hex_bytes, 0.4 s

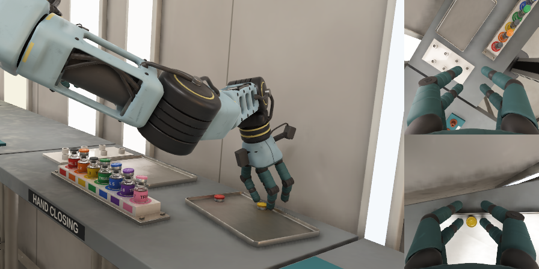R 160 302 992, 31 94 18, 50 0 -87, 31, tips 19 -23 131, 19 24 131, -19 23 132, -19 -24 131. L -333 127 1250, 25 97 -8, -27 -1 -96, 31, tips 19 24 131, 19 -24 131, -19 -24 131, -19 24 131. Base. Camera 332, 1 18 98, 100 -7 0

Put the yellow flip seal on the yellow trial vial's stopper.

7F780381D800800800D5780085B8018007BF8018007B280180083C8017FD8037FD800800800B85800800800800800800800800800800800800800800800
